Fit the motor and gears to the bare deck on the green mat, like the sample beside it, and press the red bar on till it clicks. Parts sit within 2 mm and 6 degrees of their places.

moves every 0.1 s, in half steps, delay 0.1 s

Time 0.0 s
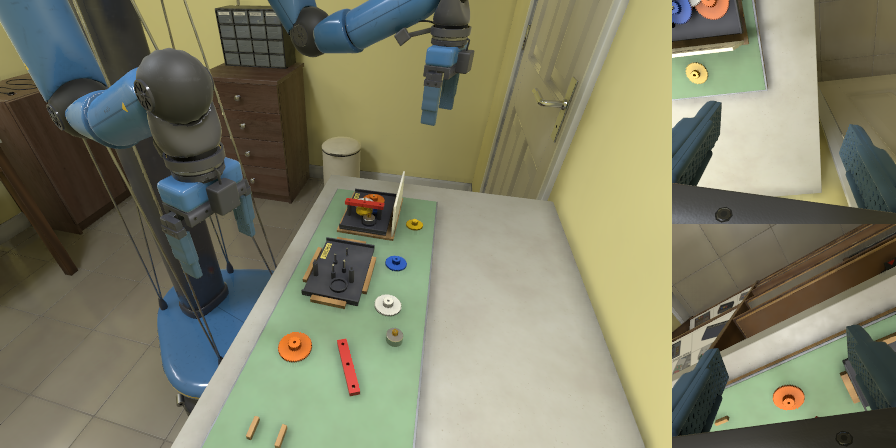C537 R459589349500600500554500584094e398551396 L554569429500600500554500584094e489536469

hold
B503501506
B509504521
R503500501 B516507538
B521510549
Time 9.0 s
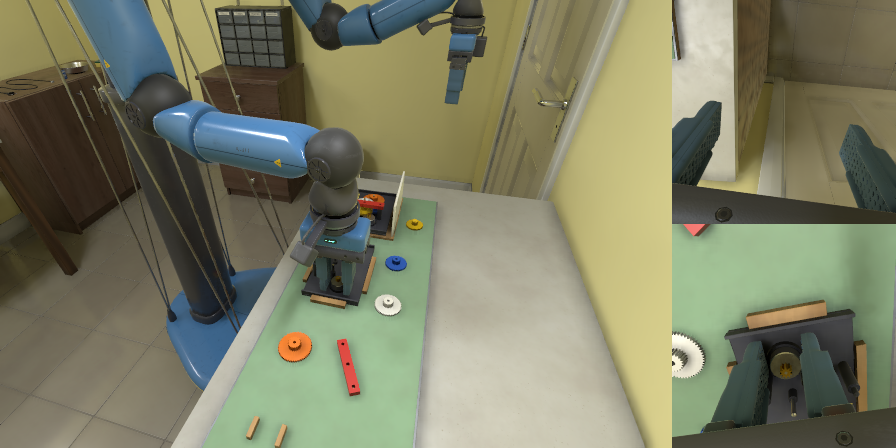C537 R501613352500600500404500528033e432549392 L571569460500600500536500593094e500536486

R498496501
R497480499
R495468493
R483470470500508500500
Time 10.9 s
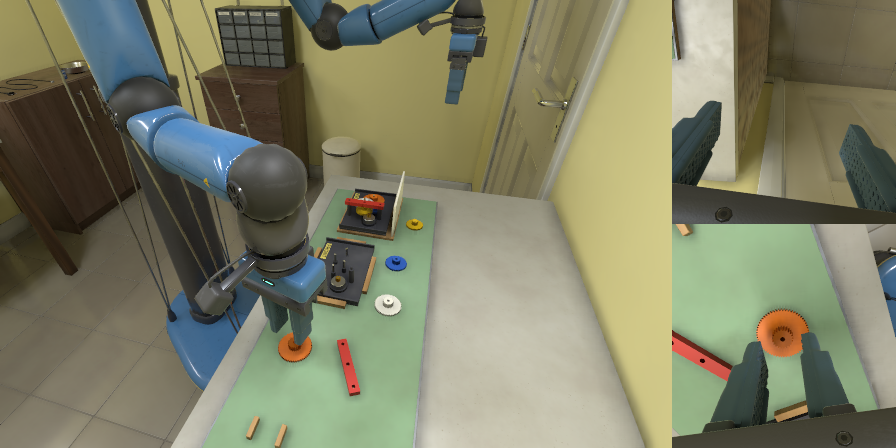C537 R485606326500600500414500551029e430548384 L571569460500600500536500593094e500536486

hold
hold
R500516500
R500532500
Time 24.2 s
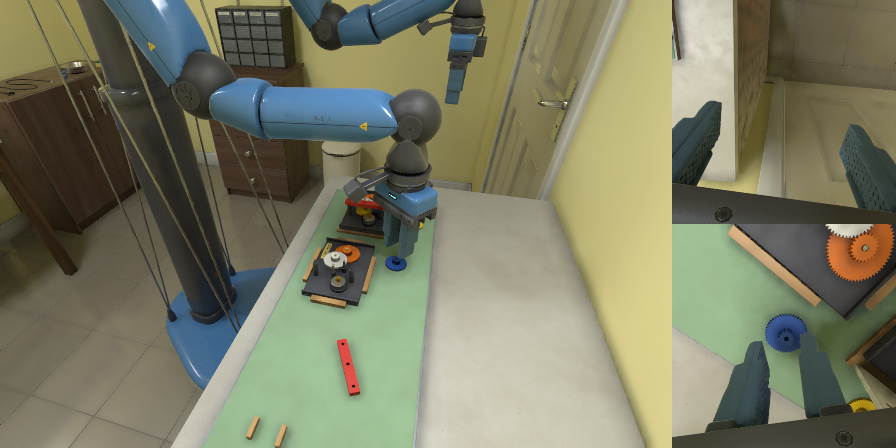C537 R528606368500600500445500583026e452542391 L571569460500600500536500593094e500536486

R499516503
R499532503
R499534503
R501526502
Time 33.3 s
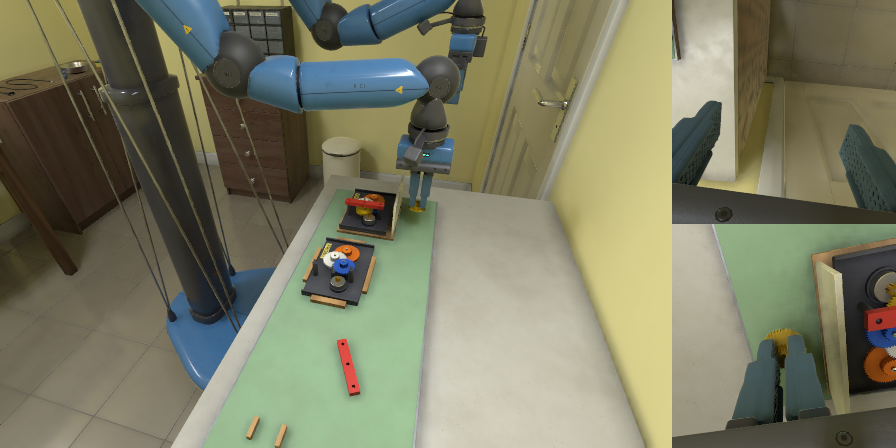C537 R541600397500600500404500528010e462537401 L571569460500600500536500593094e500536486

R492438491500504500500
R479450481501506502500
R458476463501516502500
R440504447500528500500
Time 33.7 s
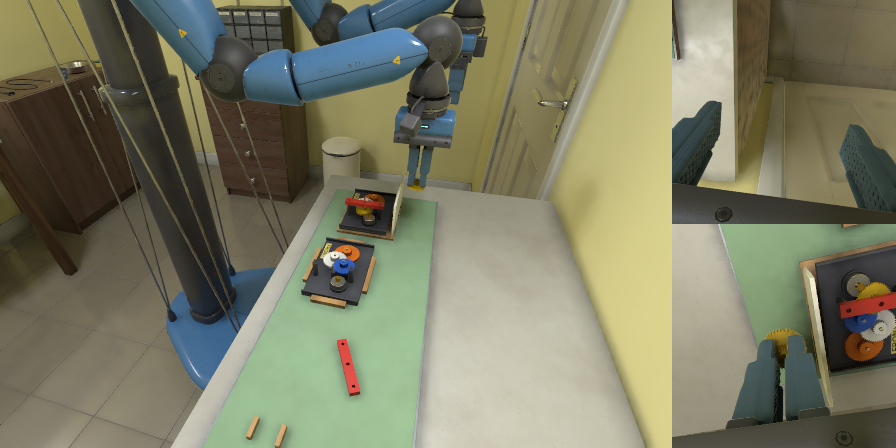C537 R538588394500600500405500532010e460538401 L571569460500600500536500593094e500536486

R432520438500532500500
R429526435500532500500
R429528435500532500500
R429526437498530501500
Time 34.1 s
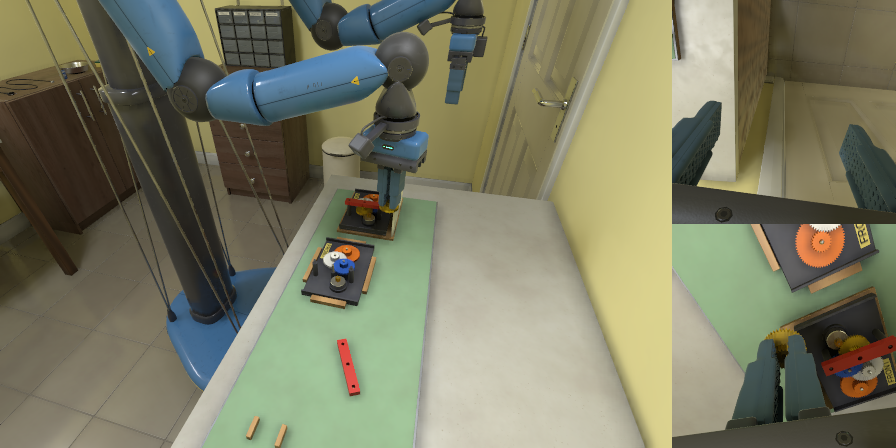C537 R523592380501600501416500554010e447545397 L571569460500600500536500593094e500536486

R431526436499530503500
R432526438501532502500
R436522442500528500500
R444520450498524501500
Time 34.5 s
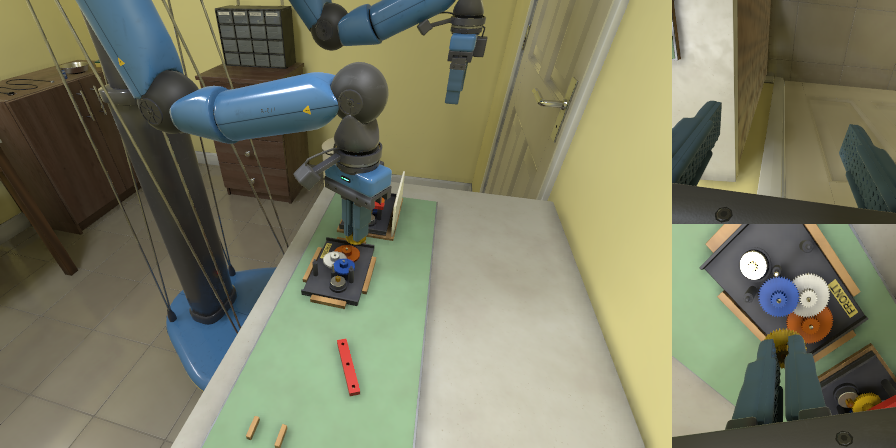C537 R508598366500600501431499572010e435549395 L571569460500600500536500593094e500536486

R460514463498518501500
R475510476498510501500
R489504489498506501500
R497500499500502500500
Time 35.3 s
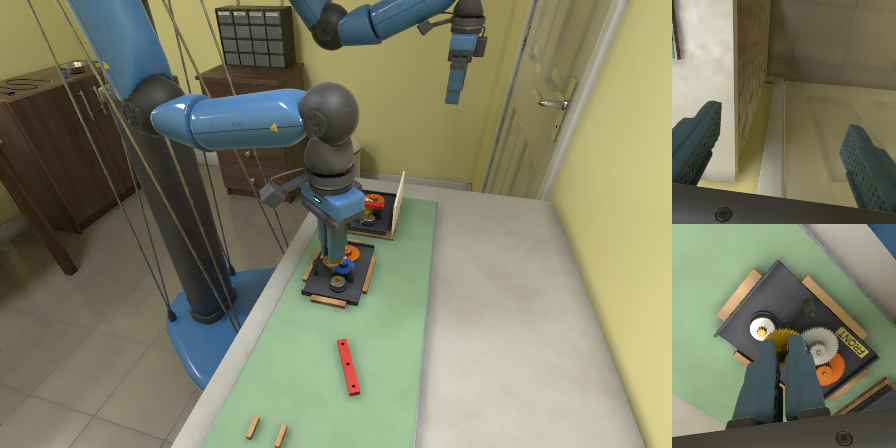C537 R500601359500600500440500580010e429550395 L571569460500600500536500593094e500536486

R499522503
R501518502
R500520500
R500522500
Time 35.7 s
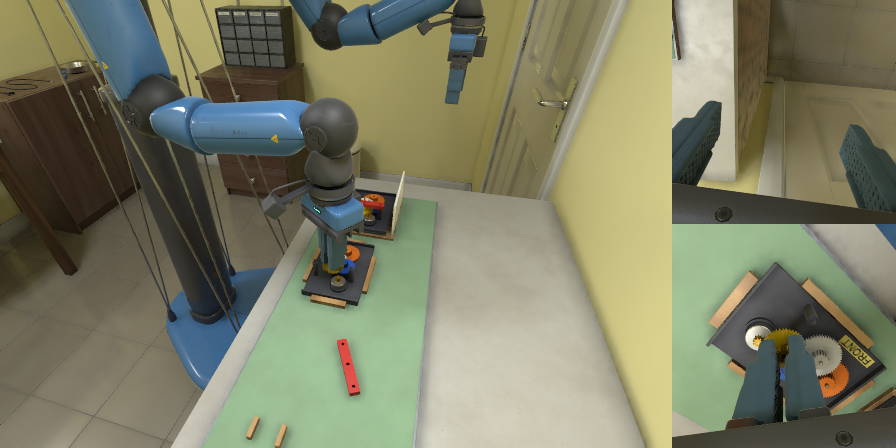C537 R499606359500600500440500580010e428551395 L571569460500600500536500593094e500536486

R500512500
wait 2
R498502501500500500510
R498502501500500500505
hold
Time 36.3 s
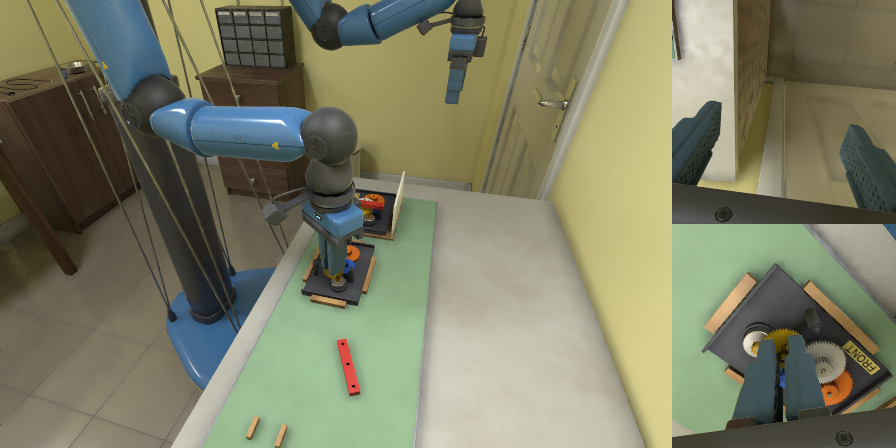C537 R499608359500600500440500580010e428551395 L571569460500600500536500593094e500536486

hold
hold
hold
hold
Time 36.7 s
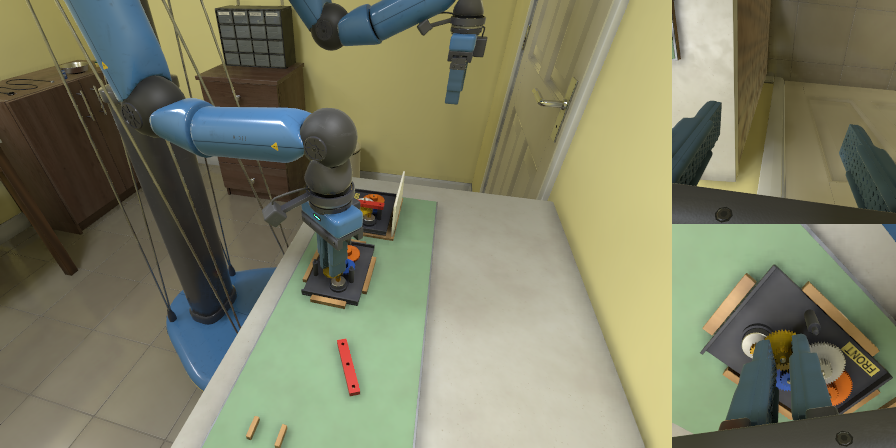C537 R499609359500600500440500580015e428551395 L571569460500600500536500593094e500536486

hold
R500488500
R502472499
R502466484500504500500
R505470456500514500500
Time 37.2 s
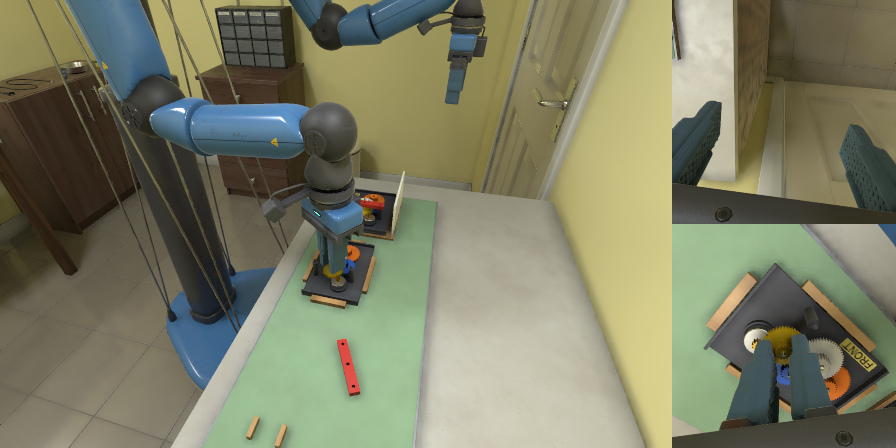C537 R499606359500600500440500580015e428551395 L571569460500600500536500593094e500536486

R508484431500522500540
R511502413500526500540
R511512404500530500540
R510512402500530500540
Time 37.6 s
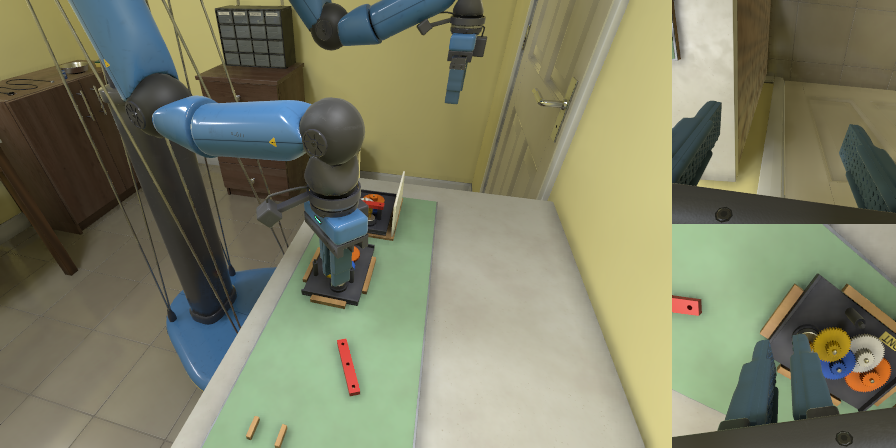C537 R501602345500600500453500588023e434548389 L571569460500600500536500593094e500536486

R511510408498528501540
R508508418498526501540
R507506436500520500528
R505504456499514498500
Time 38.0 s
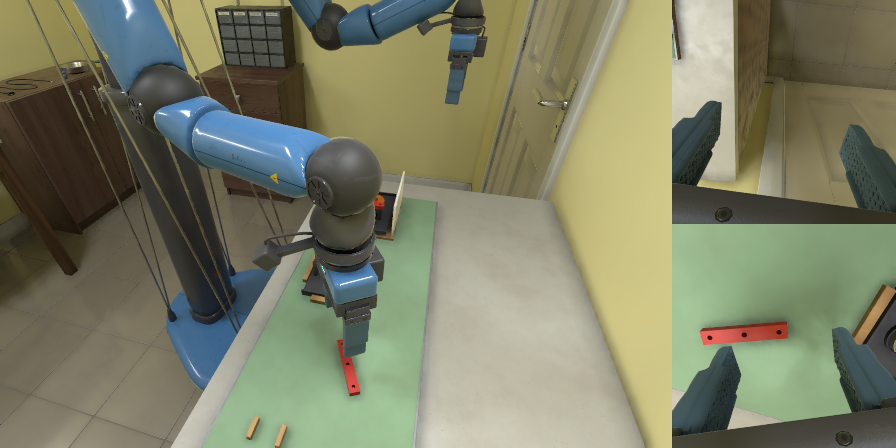C537 R503605325500600500473500596081e443542377 L571569460500600500536500593094e500536486

R502502475497508499500
hold
hold
R498500501500500500500
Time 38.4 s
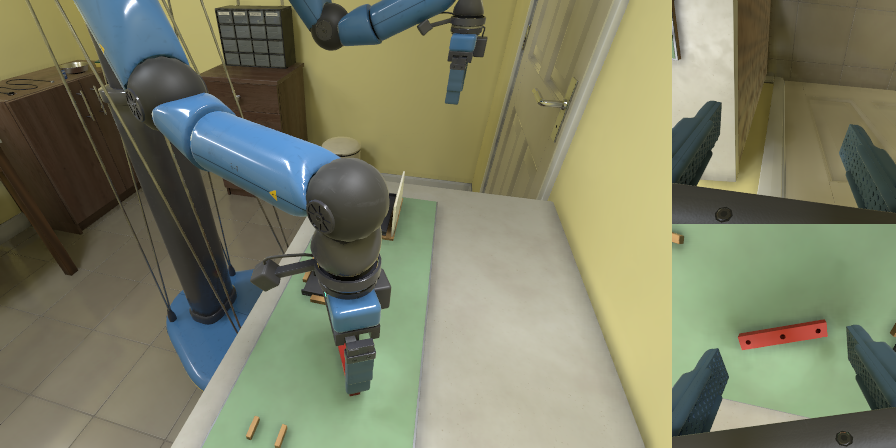C537 R504606318500600500480500598094e445540372 L571569460500600500536500593094e500536486

R500500500
hold
R500506500
R500516500
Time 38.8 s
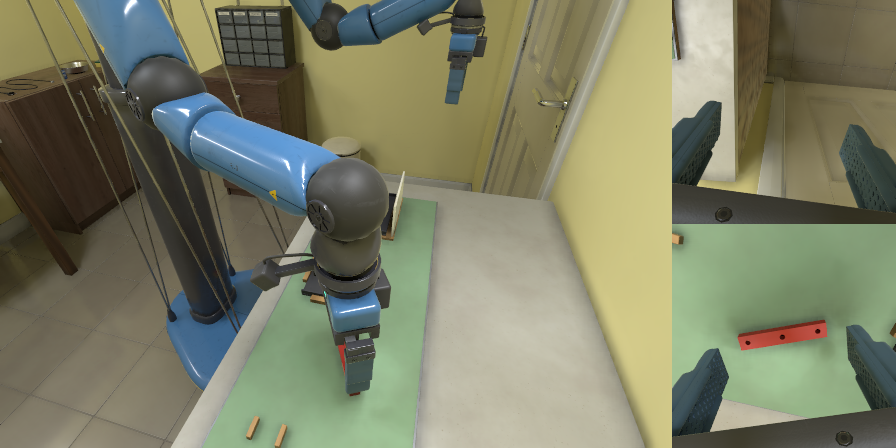C537 R504606318500600500480500598094e445540372 L571569460500600500536500593094e500536486

R499524498
R501530497500502500500
R501528497
R500522500
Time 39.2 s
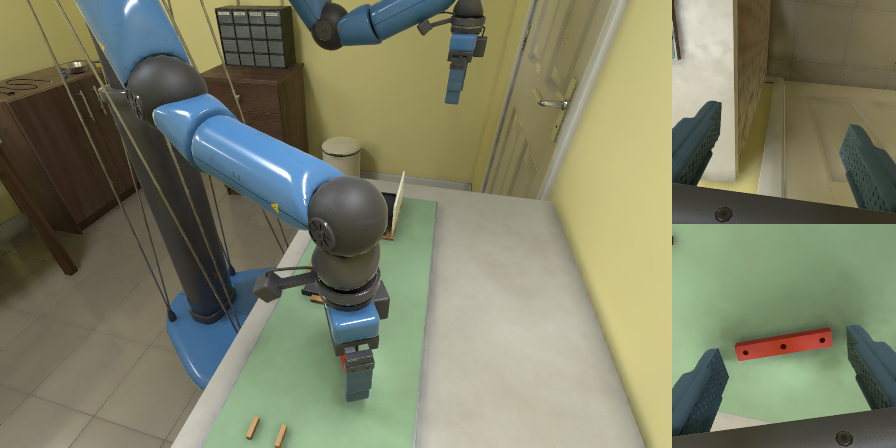C537 R504611318500600500481500598094e446539371 L571569460500600500536500593094e500536486

R498514501
hold
hold
R501500502500500500476
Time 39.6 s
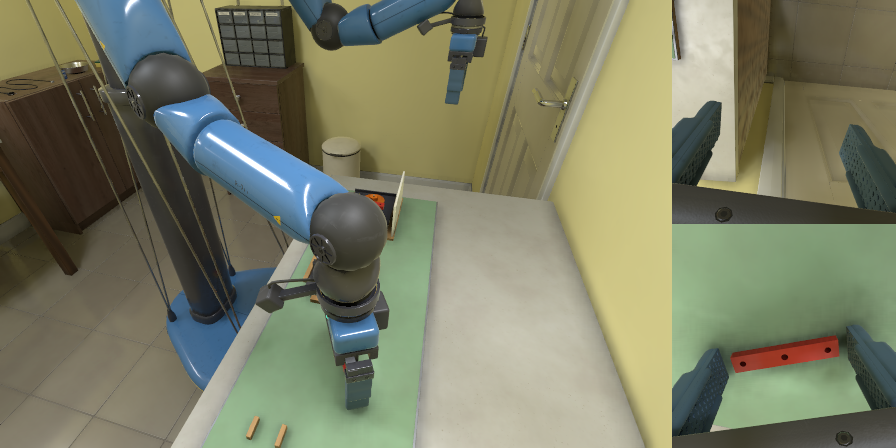C537 R504615318500600500481500598094e447538371 L571569460500600500536500593094e500536486

hold
R500500500
hold
hold
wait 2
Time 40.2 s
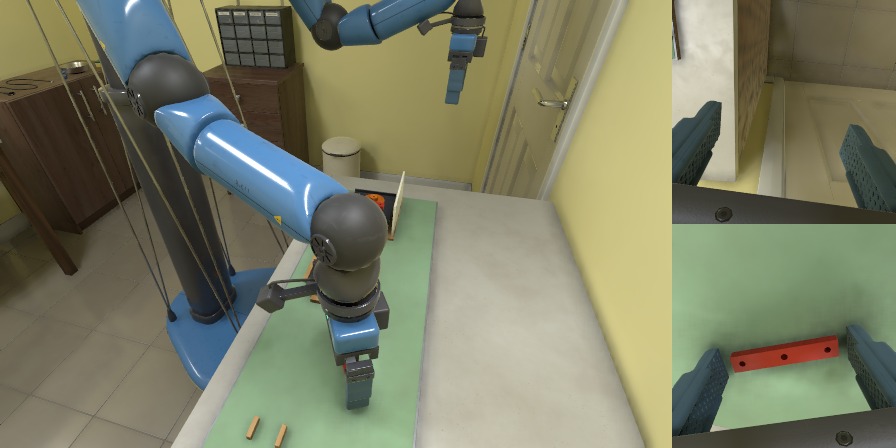C537 R504615318500600500481500598094e447538371 L571569460500600500536500593094e500536486

hold
hold
hold
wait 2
R498478501
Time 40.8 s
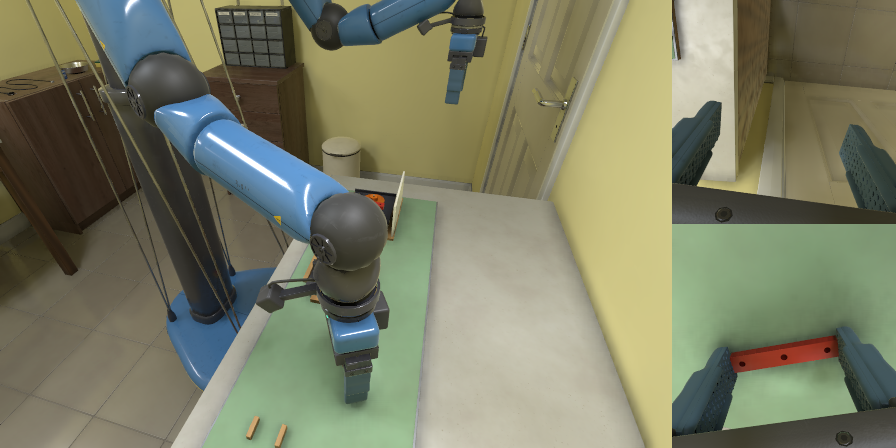C537 R504615318500600500481500598080e447538371 L571569460500600500536500593094e500536486

R499456503500498500500
R498450512500494500500
R498452520500488500500
R496468530500478500500
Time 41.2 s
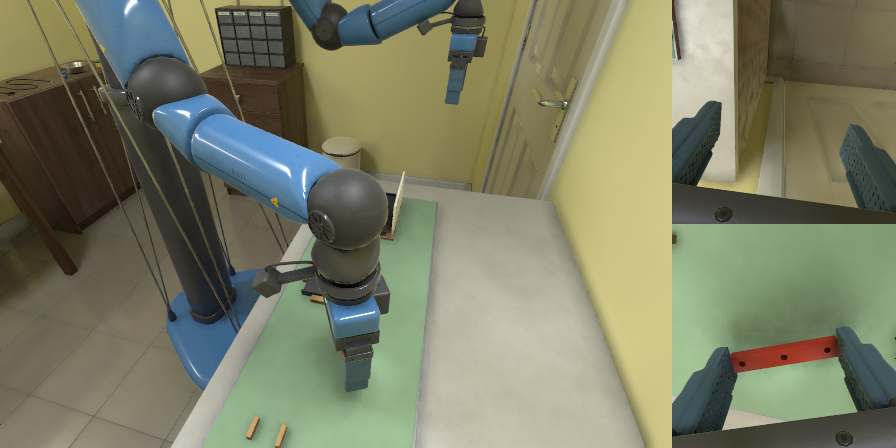C537 R504607319500600500479500598080e445540373 L571569460500600500536500593094e500536486

R495484539500468500500
R496496545501462502500
R494498548501462502500
R494498548500462500500
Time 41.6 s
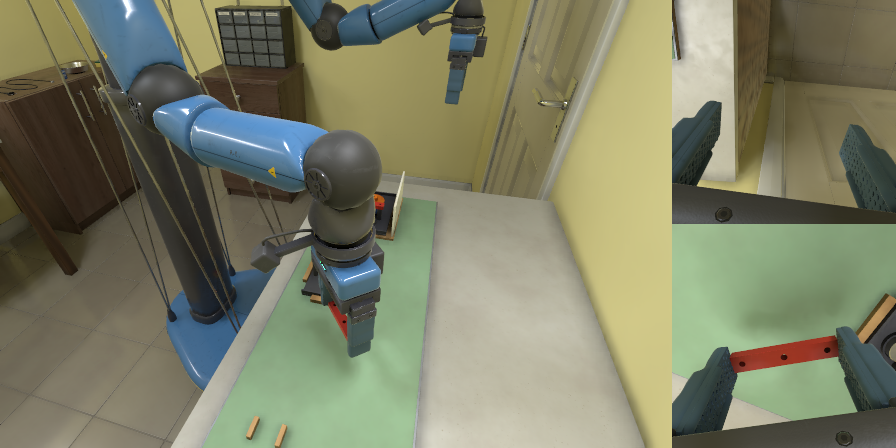C537 R503603327500600500457500590080e442543378 L571569460500600500536500593094e500536486

R493500549500462500500
R493500551500464500500
R493500551502464499500
R493500549502462499500
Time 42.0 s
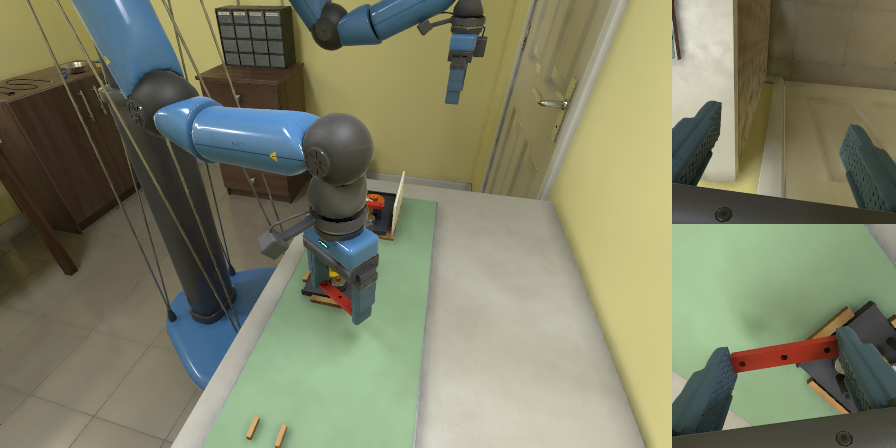C537 R502603338500600499433501574080e437547385 L571569460500600500536500593094e500536486

R494500548500462500500
R495498550500462500500
R494498548500464500500
R494500546501466502500
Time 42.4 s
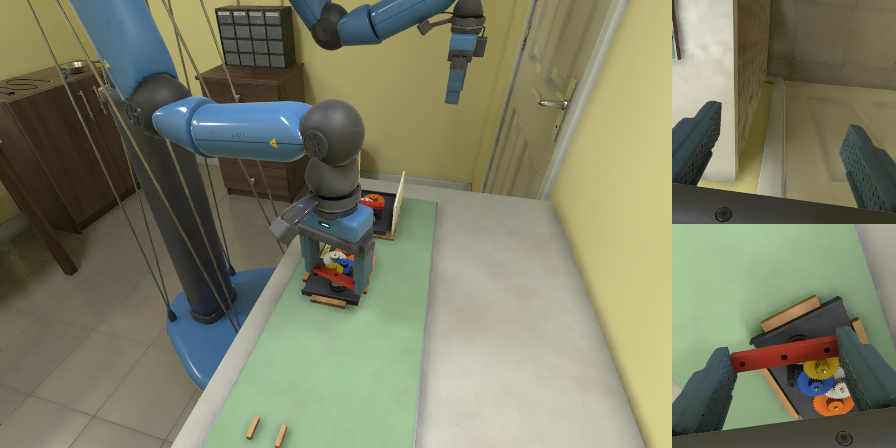C537 R501602349500600500414501551080e432549391 L571569460500600500536500593094e500536486

R494500542501470502500
R496500530500478500500
R499498518502486499500
R499500507502492499500
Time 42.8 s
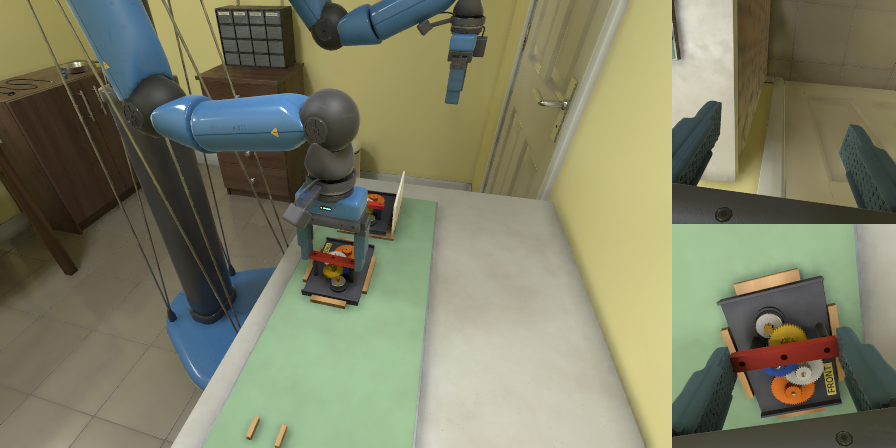C537 R500602358500600499405500531080e429550395 L571569460500600500536500593094e500536486

R499500503
hold
hold
R500508500
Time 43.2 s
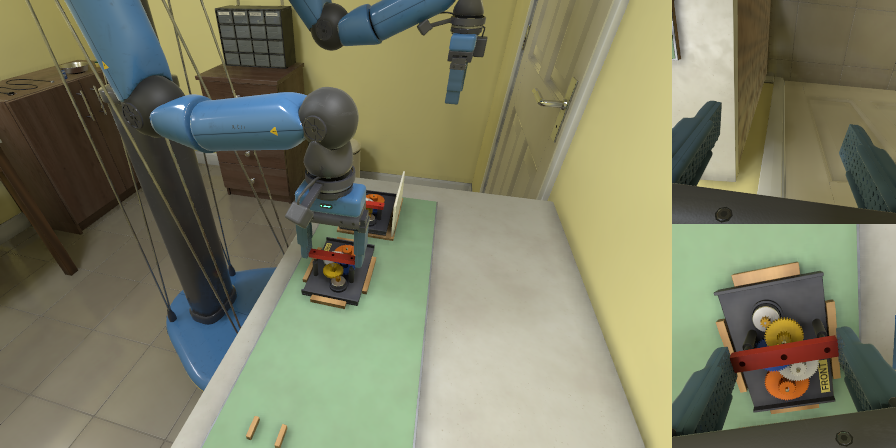C537 R499602359500600500404500527080e428551395 L571569460500600500536500593094e500536486

R500516500500502500500
R500518500
R500514500
hold
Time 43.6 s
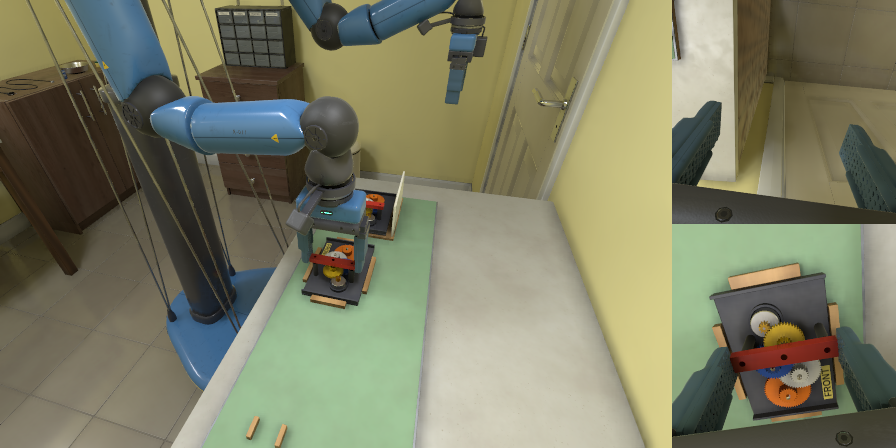C537 R499606359500600500404500528080e428551395 L571569460500600500536500593094e500536486

hold
hold
R500506500
R500512500
R500516500
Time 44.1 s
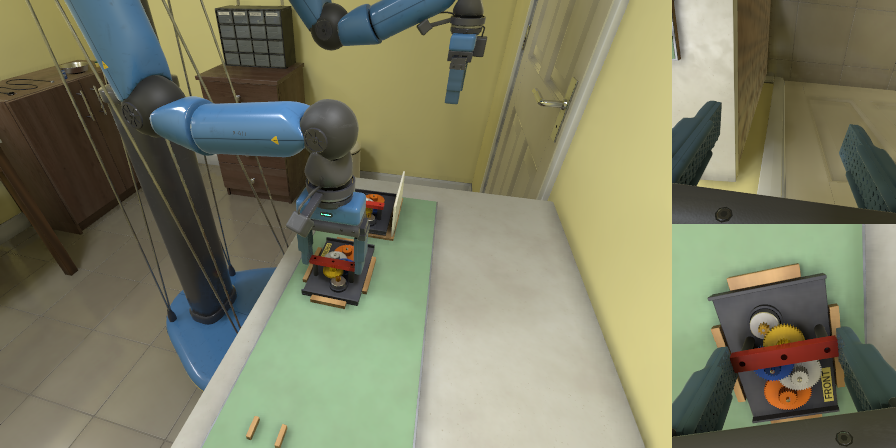C537 R499606359500600500404500528080e428551395 L571569460500600500536500593094e500536486

R500520500
R500520500
hold
R500514500
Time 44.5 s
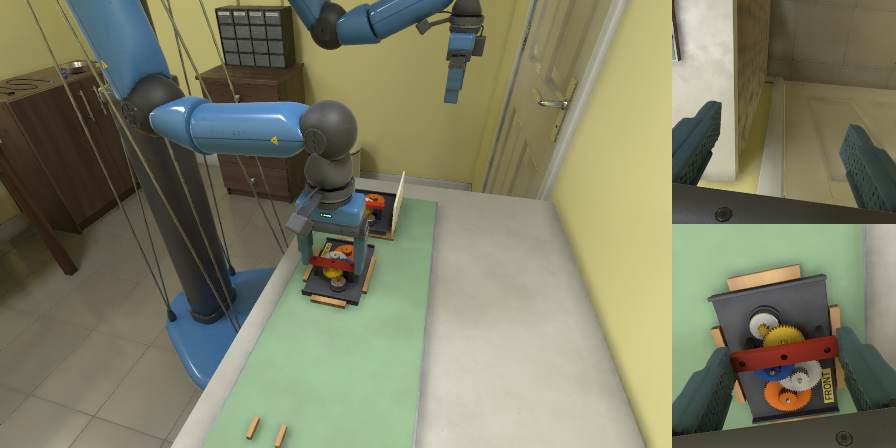C537 R499606359500600500404500528080e429550395 L570569461500600500536500593094e500536486

R500506500
R500500500
R501494502
R501492502
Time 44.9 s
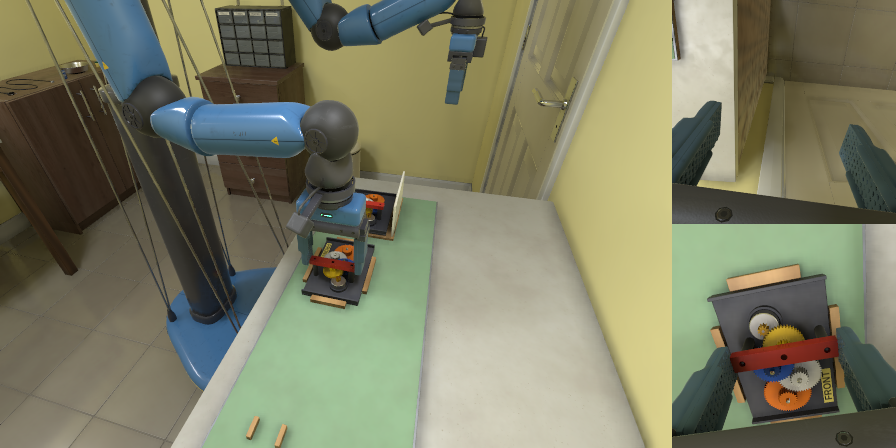C537 R500606359500600500404500528080e428551395 L571569460500600500536500593094e500536486

hold
hold
hold
hold
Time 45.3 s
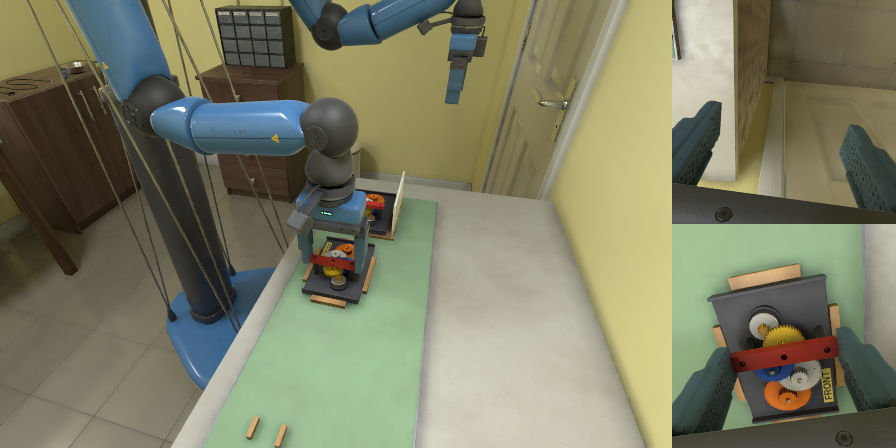C537 R500605359500600500404500528080e428551395 L571569460500600500536500593094e500536486

R500502500
R498506501500500500510
R498504501500500500505
hold
hold
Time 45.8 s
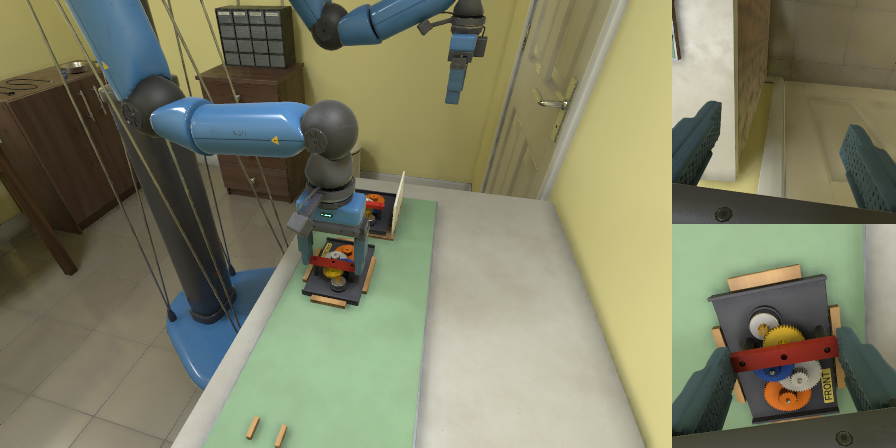C537 R499606359500600500404500528080e428551395 L571569460500600500536500593094e500536486

hold
hold
R500496500
R500482500
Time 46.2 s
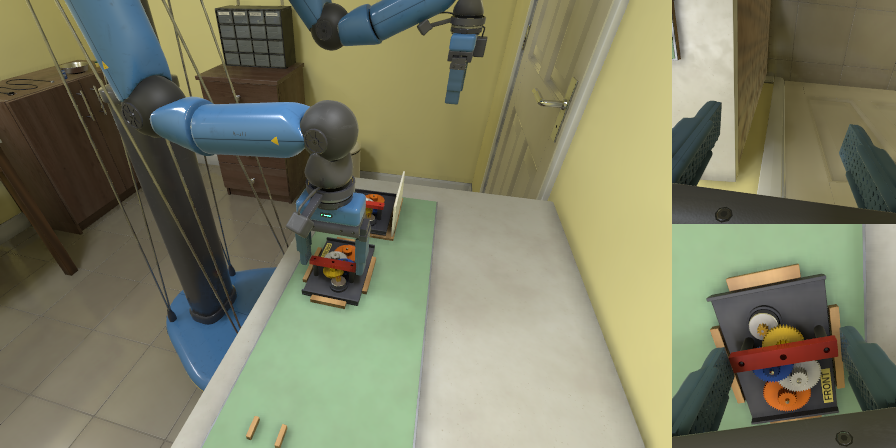C537 R499606359500600500404500528085e428551395 L571569460500600500536500593094e500536486

R500464500
R496448491
R493438479500500500509
R489440465
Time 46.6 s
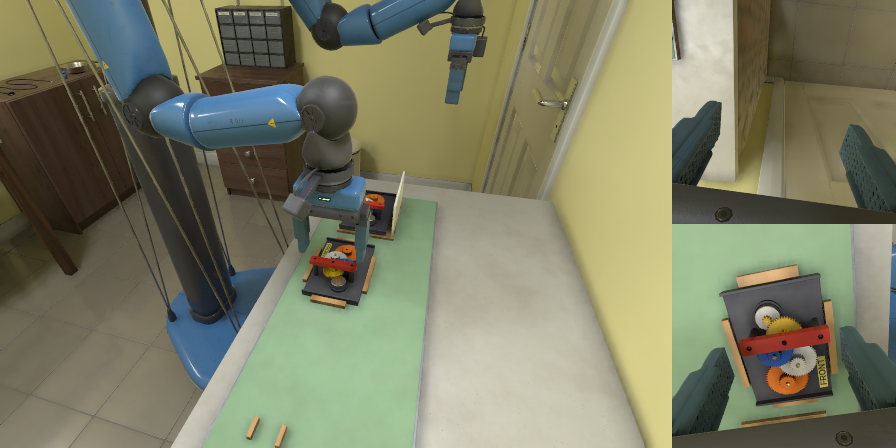C537 R499597358500600500404500528085e429550395 L571569460500600500536500593094e500536486

R487450455
R490464461
R491476473
R494488487
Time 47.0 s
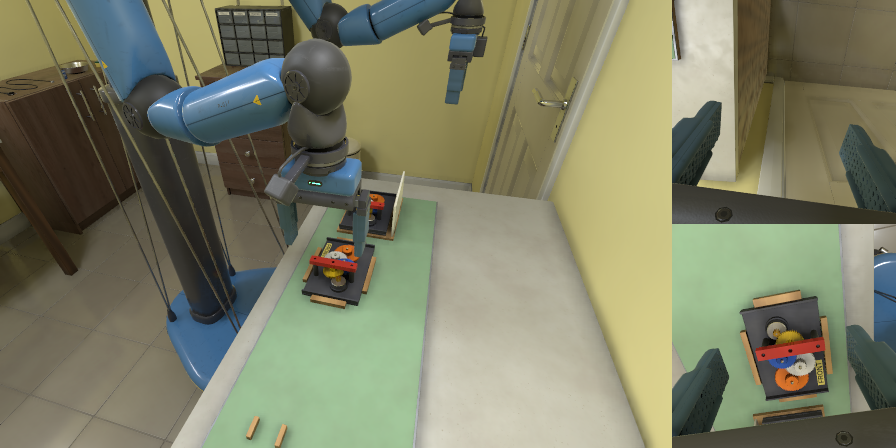C537 R497587349500600500404500528094e431549391 L571569460500600500536500593094e500536486

hold
hold
hold
hold
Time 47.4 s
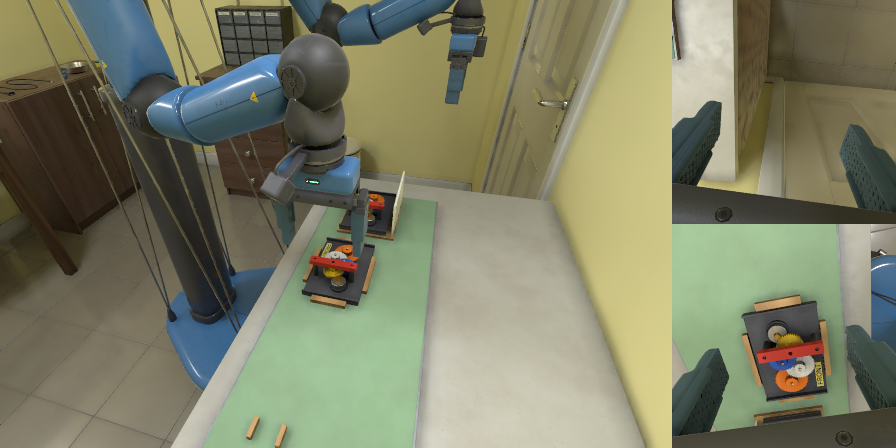C537 R496586348500600500404500528094e432549390 L571569460500600500536500593094e500536486

hold
hold
hold
hold
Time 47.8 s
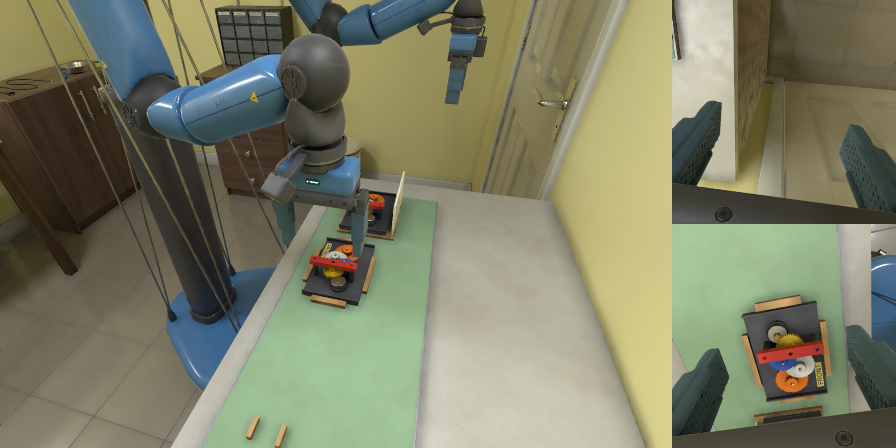C537 R496586348500600500404500528094e432549390 L571569460500600500536500593094e500536486

hold
hold
hold
hold
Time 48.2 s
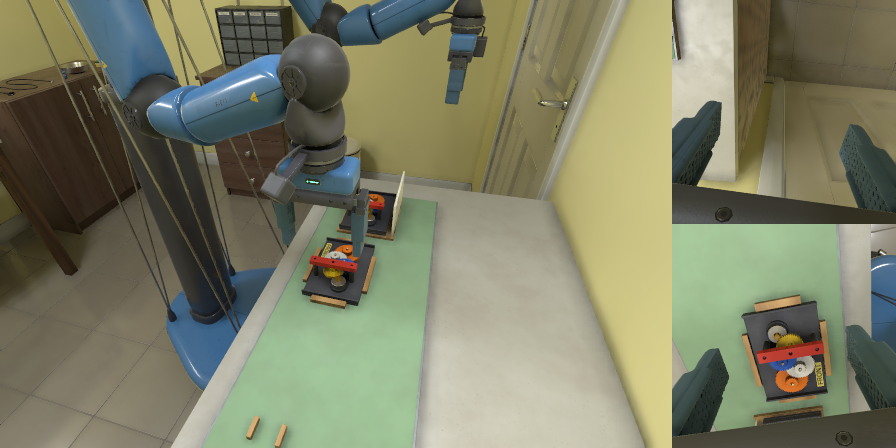C537 R496586348500600500404500528094e432549390 L571569460500600500536500593094e500536486

done
